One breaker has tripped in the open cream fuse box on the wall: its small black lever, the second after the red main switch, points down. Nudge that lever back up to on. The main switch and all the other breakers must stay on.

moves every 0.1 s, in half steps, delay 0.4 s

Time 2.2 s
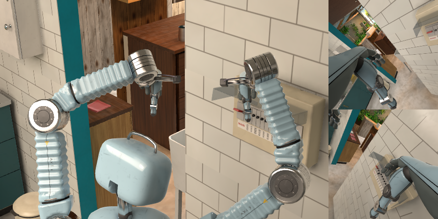C527 R553672605500600500506500600108t516523626i525655627m507655627r489656622l472656603e571691535 L487679628500600500494500400108t516477626i525345627m506345627r489344622l472344603e416665582

hold
Lt507496502i500496499m500499500
Lt536473500i501482492m500487499r500495499l500499499
Lt559442483i502468480m499463490r498480493l496495495
Lt553418456i503462468m498456482r495467484l491490489
Lt512415439i503471469m498457468r493464476l486483479
Lt484440452r494473475l487483477
Lt478470476m500491490r497489487l493492489
L499500499t486490494i501500501m500501502r499495493l497498496
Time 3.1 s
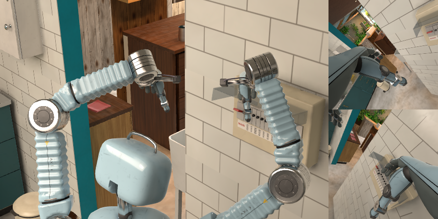C527 R553672605500600500506500600108t516523626i525655627m507655627r489656622l472656603e571691535 L487679628500600500494500400103t568437620i527318613m506317622r487330618l470343602e416665582

Lt493501507i502509514m500530529r501512514l499503503
Lt490508516i503518523m500604537r504572540l504532526
Lt484514519i502530531m501641488r508630512l515586523
Lt478515514m502609444r508622453l521606479
Lt483510508m501544444r504565433l514573445
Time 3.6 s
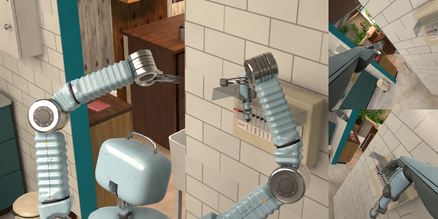C527 R553673605500600500506500600108t516523626i525655627m507655627r489656622l472656603e571691535 L487679628500600500494500400053t562362563i529297589m505288600r481297592l457328584e416665582

Lt492505503i500508506
Lt496503501m500502491l502502481
Lm500500493r500500497l501500495
L507512504506502500500i500501501r500500498
L520532512514504500500l501500498
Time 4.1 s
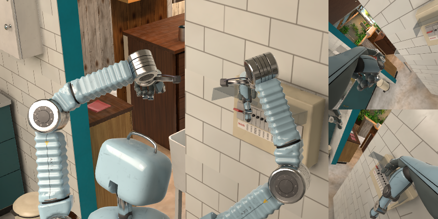C527 R553673605500600500506500600108t516523626i525655627m507655627r489656622l472656603e571691535 L487679628500600500494500400000t537379585i532329623m506437577r490442569l478442567e416665582

L534552520524508499500
L544566527531510498500
L552574530533510493500
L558576530531512489500
L561574528528514486500e520512526
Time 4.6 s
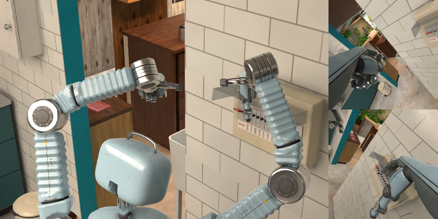C527 R553673605500600500506500600108t516523626i525655627m507655627r489656622l472656603e571691535 L490684630500600508492508401000t534381585i532333627m506438569r491442563l479442557e415666583

L563572528527516482500e528516529
L565568526523516478500
L566562522520518475500
L565556520519518473500
L562552518517518472500
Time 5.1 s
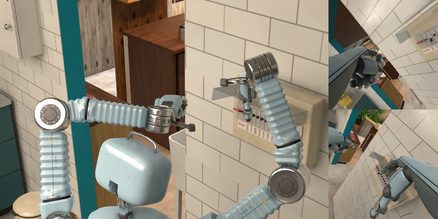C527 R553673605500600500506500600108t516523626i525655627m507655627r489656622l472656603e571691535 L506704640511593536483537409000t534381585i532333627m506438569r491442562l479442557e417669589

L561550516514518472500e543548550
L558546516514520472500e545554549
L558544516516520470500e545560549
L556544518516520470500e545568546
L556544518517518475500
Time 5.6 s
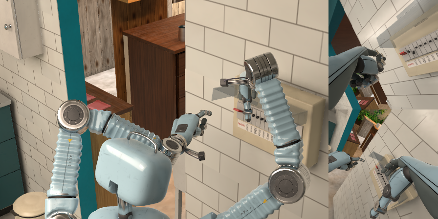C527 R553673605500600500506500600108t516523626i525655627m507655627r489656622l472656603e571691535 L525719646539579548481558421000t534381585i532333627m506438569r491442562l479442557e428678601

L555542519519518476500
L552538519519518476500e533596543
L545534517519514479500e525600540
L535528516516512482500e518590530
L525522514513510487500e510574521
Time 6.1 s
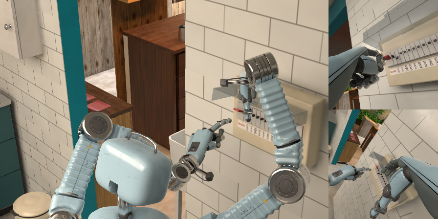C527 R553673605500600500506500600108t516523626i525655627m507655627r489656622l472656603e571691535 L543731651565559548484573434000t534381585i532333627m506438569r491442562l479442557e441695614

L514514509509506492500e504550513
L504502504504502496500e500522506
Le497508503
L497498500
hold
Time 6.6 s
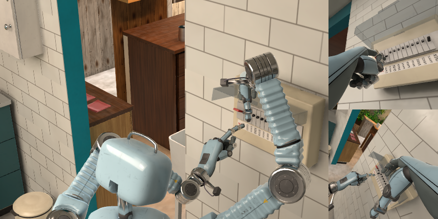C527 R553673605500600500506500600108t516523626i525655627m507655627r489656622l472656603e571691535 L554739655579540546488584447000t534381585i532333627m506438569r491442562l479442557e448719623

L506500506
L515502516e504526504
L518500519e503532506
L515496516e503524503
L508488509e500516503
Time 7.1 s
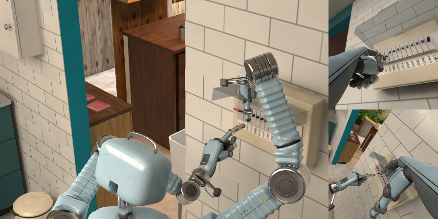C527 R553673605500600500506500600108t516523626i525655627m507655627r489656622l472656603e571691535 L555739655580539546489584448000t534381585i532333627m506438569r491442562l479442557e448722623

L503482503e493510504
R496498499 L497476500
L496474499
L496470496
L494466494
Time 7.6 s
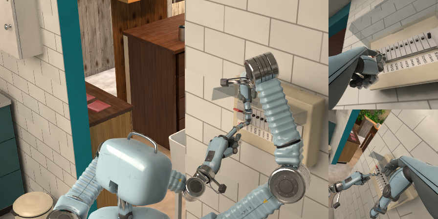C527 R553673605500600500506500600108t516523626i525655627m507655627r489656622l472656603e571691535 L559737659579539546489584447000t534381585i532333627m506438569r491442562l479442557e448728624

L496470496i503492496
Li505487494
Li505485492
Li503491495
L500498500i503491494
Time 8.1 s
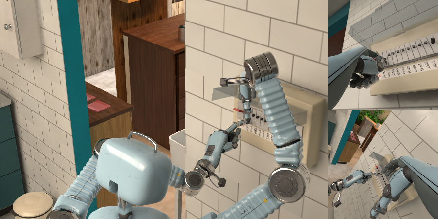C527 R553672605500600500506500600108t516523626i525655627m507655627r489656622l472656603e571691535 L558732659579540546488584446000t534381585i528347634m506438569r491442562l479442557e447726625

L493504496i503489493
L485514487i503488492e491500503
L469526477i503487491e486504506
L455538466i501492495e476514510
L445548461i499502502e467520512
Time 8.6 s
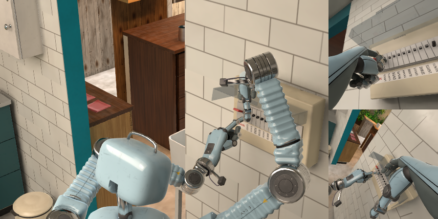C527 R553672605500600500506500600108t516523626i525655627m507655627r489656622l472656603e571691535 L558731658579539546489584447000t534381585i531340631m506438569r491442562l479442557e446726625

L441552457i498507505e469520511
L449544460
L462532467
L478518480
L490508493
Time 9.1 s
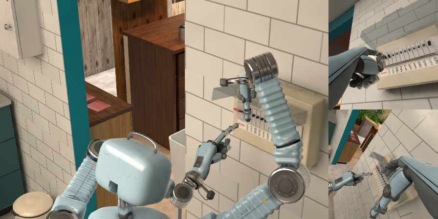C527 R553672605500600500506500600108t516523626i525655627m507655627r489656622l472656603e571691535 L547740650580539547490585448000t534381585i533328624m506438569r491442562l479442557e441728627

hold
L500502500
hold
hold
hold
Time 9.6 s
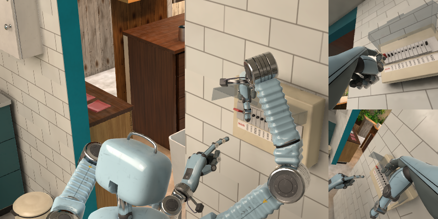C527 R553672605500600500506500600108t516523626i525655627m507655627r489656622l472656603e571691535 L540745644580539547489585448000t534381585i532333626m506438569r491442562l479442557e436731628

hold
hold
hold
hold
hold
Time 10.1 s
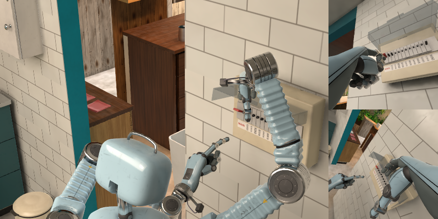C527 R553672605500600500506500600108t516523626i525655627m507655627r489656622l472656603e571691535 L540745644580539546489584448000t534381585i532333626m506438569r491442562l479442557e436732628

hold
hold
